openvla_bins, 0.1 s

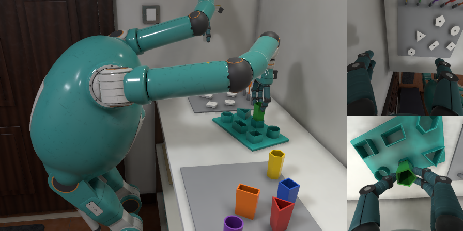R 324 -40 1190, 0 90 44, -13 -43 89, 30, tips 0 -24 145, 12 23 146, -12 23 146. L 149 -384 1533, -1 90 44, 14 43 -89, 126, tips 0 75 145, 12 -74 147, -12 -74 147. Base. Camera 1434, 1 -90 -44

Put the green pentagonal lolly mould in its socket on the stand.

128 131 129 128 128 128 30 128 128 128 128 128 128 128 128 128 128 128 128 128 128 128 255 128 128 128 128 128 128 128 128 128 128 128 128
